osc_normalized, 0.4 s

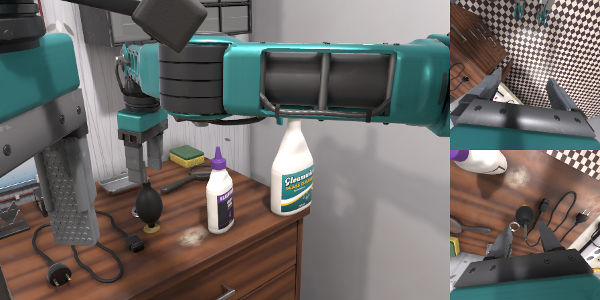R 520 -501 134, 8 -2 -100, 26 97 1, 56. L 410 -3 292, 0 0 -100, 0 100 0, 94. Camera 282 149 426, 12 -93 -36, -99 -11 -4

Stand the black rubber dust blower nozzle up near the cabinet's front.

[0.010, -0.006, -0.156, -0.009, -0.005, 0.000, 0.76, 0.000, 0.000, 0.000, 0.000, 0.000, 0.000, -1.00]
